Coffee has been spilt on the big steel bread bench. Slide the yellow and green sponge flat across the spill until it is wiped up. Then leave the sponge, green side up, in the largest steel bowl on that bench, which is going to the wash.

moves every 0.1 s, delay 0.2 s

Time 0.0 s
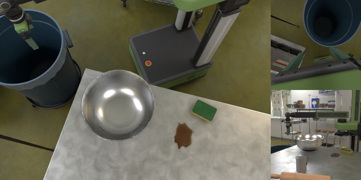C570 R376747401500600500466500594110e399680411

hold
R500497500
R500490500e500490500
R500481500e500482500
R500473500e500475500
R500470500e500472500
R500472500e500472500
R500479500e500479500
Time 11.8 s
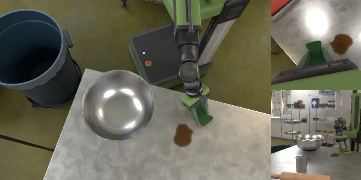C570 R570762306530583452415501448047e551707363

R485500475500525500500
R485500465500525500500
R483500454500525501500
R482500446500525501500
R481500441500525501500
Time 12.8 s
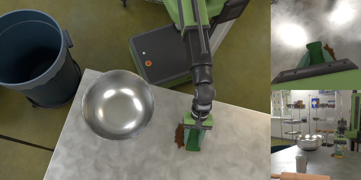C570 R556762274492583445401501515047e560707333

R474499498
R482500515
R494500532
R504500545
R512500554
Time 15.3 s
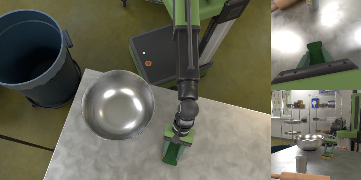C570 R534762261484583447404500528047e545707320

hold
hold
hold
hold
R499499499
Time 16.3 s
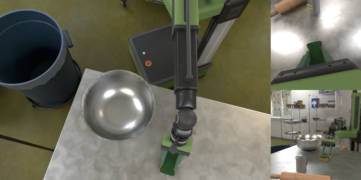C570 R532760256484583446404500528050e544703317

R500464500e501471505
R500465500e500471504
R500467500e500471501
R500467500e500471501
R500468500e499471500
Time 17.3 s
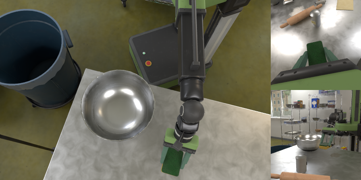C570 R532734256484582445404500528065e544678318

R500474500e498472496
R499482500e498479496
hold
hold
R500500500
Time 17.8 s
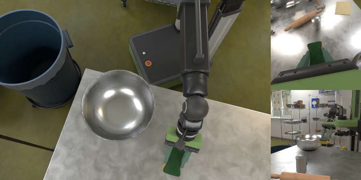C570 R532724256484583446404500528047e544668317

hold
hold
R492500506
R483500514500501500500
R469499525500502500500
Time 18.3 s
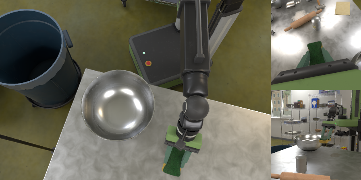C570 R532724256484583446404500528047e543668317

R459499533500503500500
R451499539500504500500
R448499542500504500500
R447500543500504500500
R446500543500504500500
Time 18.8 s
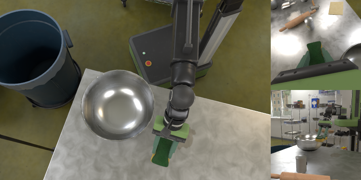C570 R517724268483583446405500531047e531668330

R447500543500504500500
R447500543500504500500
R447500544500504501500
R447500543500505501500
R451500540
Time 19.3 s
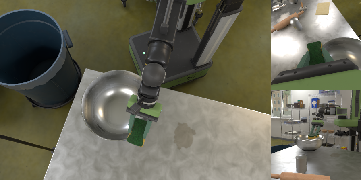C570 R495723286480582447407501536047e514668347

R457500535500504500500
R467500527
R477500518
R487500510
hold
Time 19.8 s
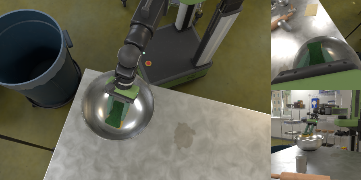C570 R477723301477582448409501541047e501668359

hold
hold
hold
R500501500
R500506500e501506500
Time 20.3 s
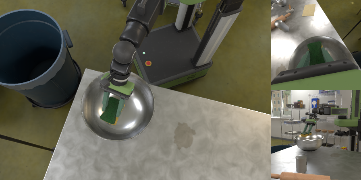C570 R475723303477582448409500541047e500668360

R500513500e501514500
R500522500e501521499
R500530500e500526497
R500534500e499528496
R500535500e499529496
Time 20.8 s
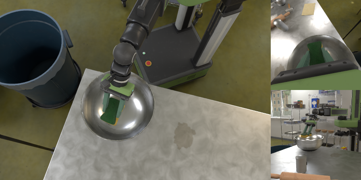C570 R475728303477582448409500541047e501674360

R500534500e499529497
R500534500e500529498
R500532500e500529499
R500532500e500529499
R500532500e500529499
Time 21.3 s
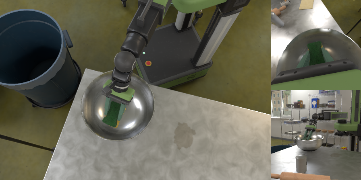C570 R475741303478583449409500541047e500687359

R499532500e500529499
R499532500e500529499
R499529500e501529501
R500524500e502526503
R500515500e502518503
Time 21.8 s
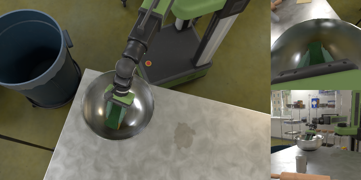C570 R475754303477583449409500541047e500699360

R500507500
hold
hold
R500500500500501500537
hold
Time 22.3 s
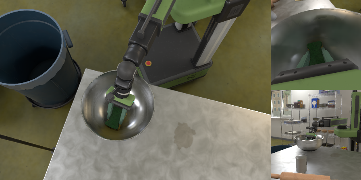C570 R475759303477582448409500541047e501703360

hold
hold
hold
hold
hold
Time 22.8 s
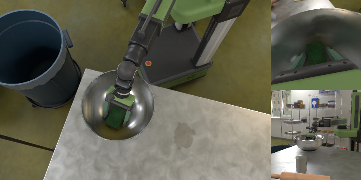C570 R475758303476582448409500542084e501703360

hold
hold
R500496500e499496499
R500489500e499489499
R500480500e500481500
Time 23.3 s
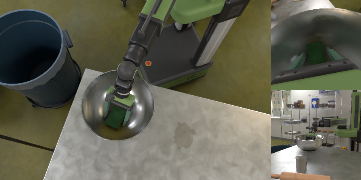C570 R475758303476582448409500542084e501703360

R499472500e500475502
R499465500e501472504
R500464500e501471504
R500465500e501471503
R500466499e501471501
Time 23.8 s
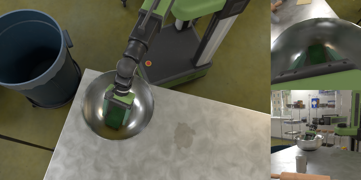C570 R475749303476581447409500542084e501693361

R500467499e500471500
R500467500e500471500
R500468500e500471500
R500469500e499471499
R500474500e498471496
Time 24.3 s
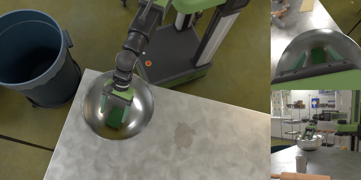C570 R475736303476581446409500542084e501681361

R500481500e498478496
hold
hold
hold
hold
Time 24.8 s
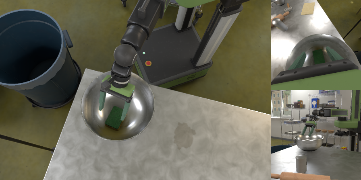C570 R475728303476582448409500542084e501673360

hold
hold
hold
hold
hold
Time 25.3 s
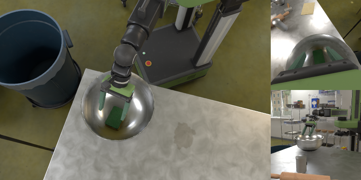C570 R475728303476582448409500542084e501673360

hold
hold
hold
hold
hold
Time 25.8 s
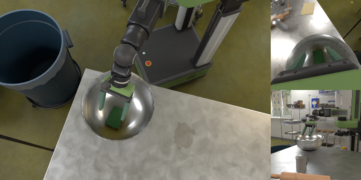C570 R475728303476582448409500542084e501673360

hold
hold
hold
hold
hold
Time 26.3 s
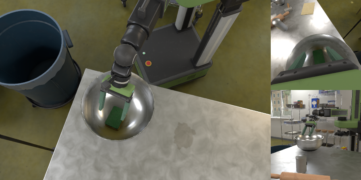C570 R475728303476582448409500542084e501673360

done
